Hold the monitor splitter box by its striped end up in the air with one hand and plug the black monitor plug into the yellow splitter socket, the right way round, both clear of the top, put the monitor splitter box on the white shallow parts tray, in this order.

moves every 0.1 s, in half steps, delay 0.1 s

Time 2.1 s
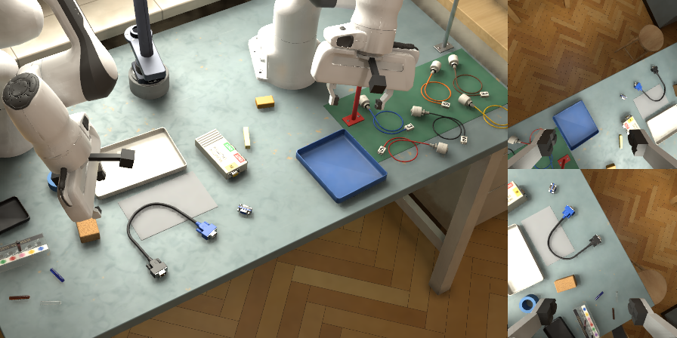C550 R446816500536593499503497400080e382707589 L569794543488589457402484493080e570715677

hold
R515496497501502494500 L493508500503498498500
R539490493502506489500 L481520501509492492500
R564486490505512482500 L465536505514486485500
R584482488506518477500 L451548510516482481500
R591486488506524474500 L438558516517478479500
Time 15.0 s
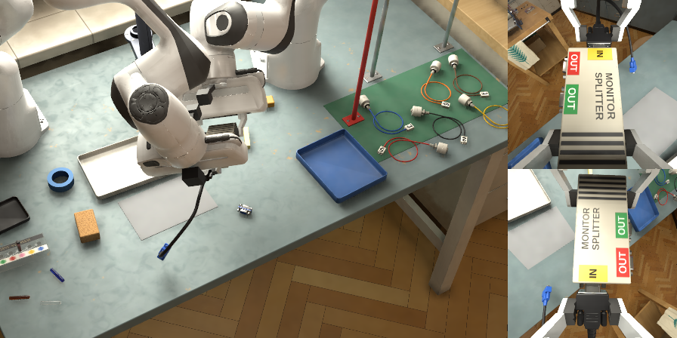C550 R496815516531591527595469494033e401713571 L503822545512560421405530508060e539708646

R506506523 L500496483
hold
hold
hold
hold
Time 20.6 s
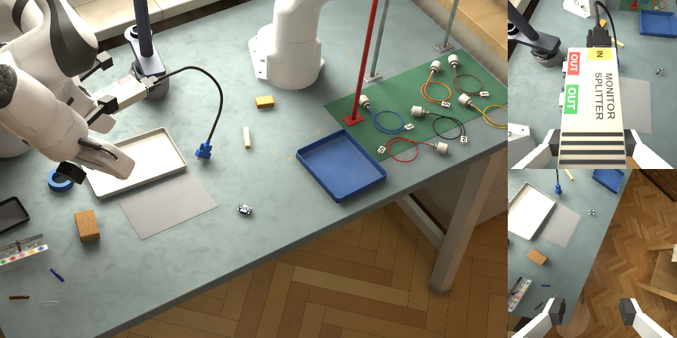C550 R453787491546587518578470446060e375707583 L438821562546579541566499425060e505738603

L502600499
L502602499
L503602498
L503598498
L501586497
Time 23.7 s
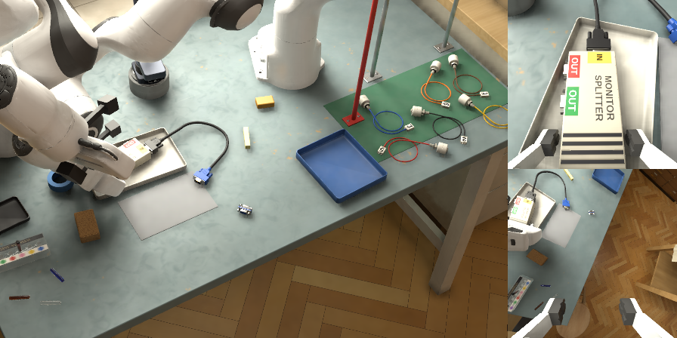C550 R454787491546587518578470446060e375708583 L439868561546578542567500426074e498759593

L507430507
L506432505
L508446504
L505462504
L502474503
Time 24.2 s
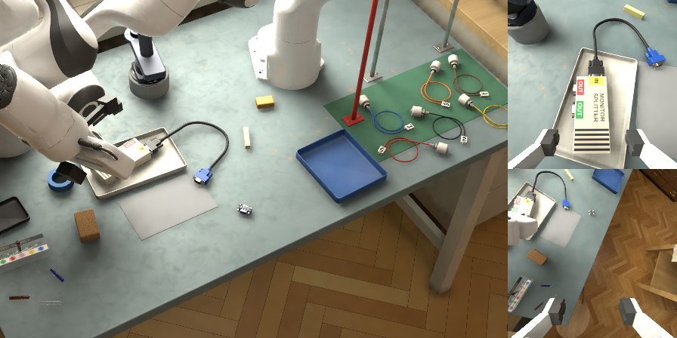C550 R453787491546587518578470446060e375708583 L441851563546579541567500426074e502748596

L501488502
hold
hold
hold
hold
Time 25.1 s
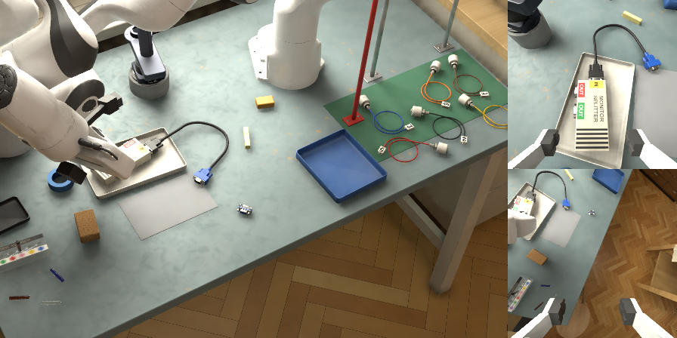C550 R454787491546587518578470446060e375708583 L441849563546578542567500426074e503746597

done
